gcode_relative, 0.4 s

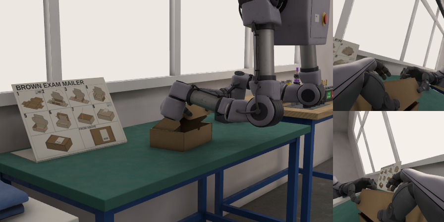R 397 -66 958, -4 89 -45, 88 25 41, 60, tips 16 9 124, 24 84 125, 5 85 125, -14 85 122, -36 86 109. L 397 63 958, -2 -89 -45, -88 23 -41, 61, tips 16 -9 124, 24 -85 125, 5 -85 125, -14 -85 122, -36 -85 109. Base. Camera -460 1498 1221, 54 -83 -16, -84 -55 0

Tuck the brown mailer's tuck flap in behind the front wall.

T1 G91 G1 X10.4 Y1.4 Z-13.9 A-0.8 B-6.6 C3.4 S9.4
T1 M100 (thumb) 2.0 33.1 -7.0
T1 M100 (index) -1.2 -17.3 -2.0
T1 M100 (middle) 0.0 -9.8 -2.0
T1 M100 (ring) 0.3 -3.9 0.0
T1 M100 (little) 0.2 -1.8 0.0
T2 G91 G1 X10.2 Y-0.8 Z-13.0 A0.9 B-6.8 C-3.8 S8.1
T2 M100 (thumb) 3.0 -37.7 -8.1
T2 M100 (index) -1.2 21.5 -1.9
T2 M100 (middle) 0.0 10.4 -1.0
T2 M100 (ring) 0.3 5.0 -1.0
T2 M100 (little) 0.2 2.7 0.0
